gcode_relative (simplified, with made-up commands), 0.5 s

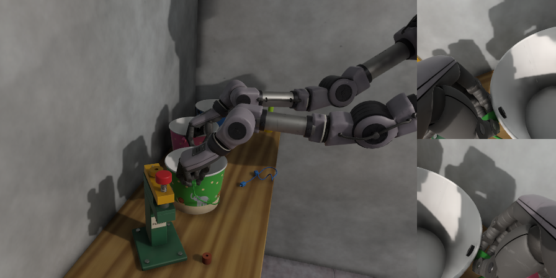R 747 -98 138, 6 15 -99, 100 1 7, 8, tips 16 35 124, 21 58 125, 5 57 124, -12 43 56, -28 40 51. L 743 116 138, 2 -16 -99, -100 -3 -2, 8, tips 15 -35 124, 21 -58 125, 5 -58 124, -12 -43 56, -28 -40 51. Base. Camera 681 914 627, 3 -91 -41, -100 -5 4

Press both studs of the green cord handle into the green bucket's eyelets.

T1 G91 G1 X0.0 Y0.0 Z0.0 A0.0 B0.0 C0.0 S10.4
T1 M100 (thumb) -5.8 -34.4 16.2
T1 M100 (index) 0.9 18.9 7.6
T1 M100 (middle) 0.0 15.4 7.5
T2 G91 G1 X0.0 Y0.0 Z0.0 A0.0 B0.0 C0.0 S10.5
T2 M100 (thumb) -5.2 33.7 15.6
T2 M100 (index) 2.0 -20.0 8.3
T2 M100 (middle) 0.0 -15.5 7.8
